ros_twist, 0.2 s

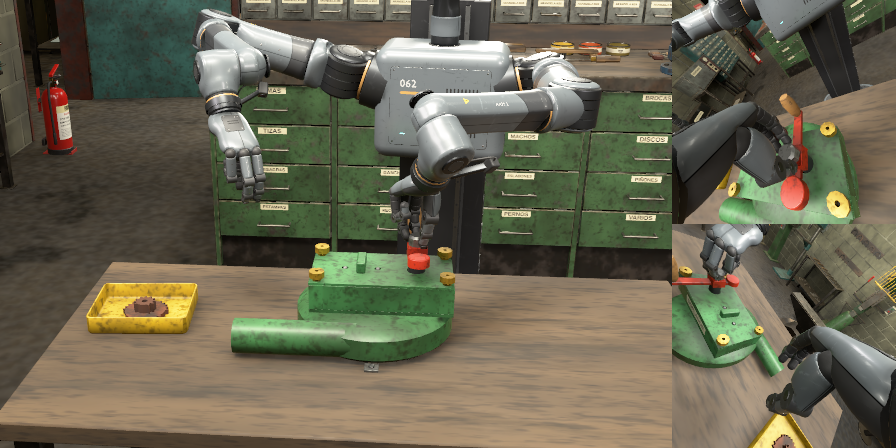R 558 -304 243, 0 0 -100, 82 57 0, 51, tips 17 13 123, 27 80 125, 6 80 125, -13 40 67. L 569 8 184, -1 -1 -100, 82 57 -1, 22, tips 17 -27 123, 25 -67 124, 6 -64 124, -14 -43 56. Base. Camera 1935 141 763, -91 -18 -38, -20 98 0

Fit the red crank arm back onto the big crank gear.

right_twist: {linear: {x: 0.000, y: 0.000, z: 0.000}, angular: {x: 0.00, y: 0.00, z: 0.00}}
right_gripper: {position: 0.051}
right_thumb: {thumb_x: 0.000, thumb_y: 0.000, thumb_z: 0.000}
right_index: {index_x: 0.000, index_y: 0.000, index_z: 0.000}
right_middle: {middle_x: 0.000, middle_y: 0.000, middle_z: 0.000}
right_ring: {ring_x: 0.000, ring_y: 0.000, ring_z: 0.000}
left_twist: {linear: {x: 0.003, y: 0.010, z: -0.005}, angular: {x: 0.05, y: -0.03, z: 0.31}}
left_gripper: {position: 0.008}
left_thumb: {thumb_x: -0.024, thumb_y: 0.160, thumb_z: 0.067}
left_index: {index_x: 0.010, index_y: -0.100, index_z: 0.039}
left_middle: {middle_x: 0.000, middle_y: -0.062, middle_z: 0.031}
left_ring: {ring_x: 0.000, ring_y: 0.000, ring_z: 0.000}
cmd_vel: {linear: {x: 0.000, y: 0.000}, angular: {z: 0.00}}
